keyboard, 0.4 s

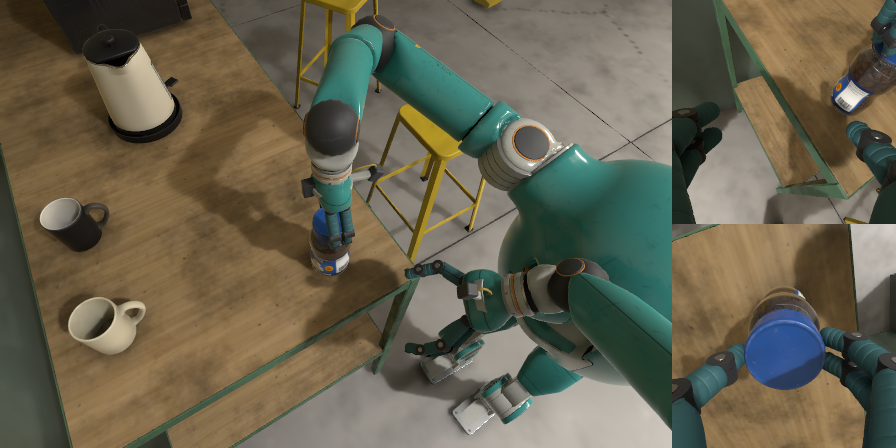R -5 628 394, -1 100 2, 32 2 -95, 57, tips 0 -38 146, 12 36 147, -12 37 146. L 131 641 234, -78 62 9, 2 -13 99, 104, tips 0 61 145, 12 -60 146, -12 -60 146. Camera 792, 1 85 52, 100 -1 0

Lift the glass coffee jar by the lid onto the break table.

R> f2 thumb 0 -23 4 index 0 17 3 middle 0 20 3
